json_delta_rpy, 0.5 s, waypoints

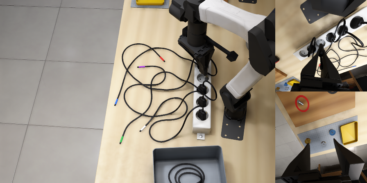R 398 -296 967, -5 2 -100, -2 100 2, 75. L 178 214 960, -1 1 -100, 61 79 0, 13. Camera 147 1047 2074, 17 -52 -83, -97 -22 -6

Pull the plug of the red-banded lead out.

{"left": {"position": {"x": 5.1, "y": -41.3, "z": 68.9}, "rotation": {"roll": -5.4, "pitch": -5.5, "yaw": 0.1}, "grip": 0.04}}
